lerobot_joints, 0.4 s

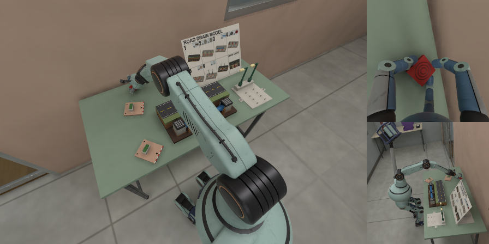R joints 11 62 58 66 17 -18, 787 -97 28, 70 11 -71, 48 -80 36, 41, tips 0 -32 146, 15 9 142, -27 22 146. Torso joints 220. Base. Camera 27 162 704, 40 -37 -84, -68 -73 0
{"j1.pos": 10.7, "j2.pos": 61.8, "j3.pos": 57.7, "j4.pos": 65.9, "j5.pos": 16.5, "j6.pos": -17.9, "grip.pos": 29, "thumb_x.pos": 0.0, "thumb_y.pos": -32.2, "thumb_z.pos": 146.5, "index_x.pos": 15.5, "index_y.pos": 9.1, "index_z.pos": 141.9, "middle_x.pos": -27.3, "middle_y.pos": 21.7, "middle_z.pos": 146.2, "t1.pos": 219.7, "forward.pos": 0.0, "left.pos": 0.0, "turn_left.pos": 0.0}

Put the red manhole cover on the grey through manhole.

{"j1.pos": 10.7, "j2.pos": 60.9, "j3.pos": 58.3, "j4.pos": 65.0, "j5.pos": 16.6, "j6.pos": -16.9, "grip.pos": 18, "thumb_x.pos": 0.0, "thumb_y.pos": -21.0, "thumb_z.pos": 142.8, "index_x.pos": 15.3, "index_y.pos": 8.9, "index_z.pos": 141.8, "middle_x.pos": -17.3, "middle_y.pos": 4.7, "middle_z.pos": 141.2, "t1.pos": 219.7, "forward.pos": -0.1, "left.pos": -0.1, "turn_left.pos": 0.0}
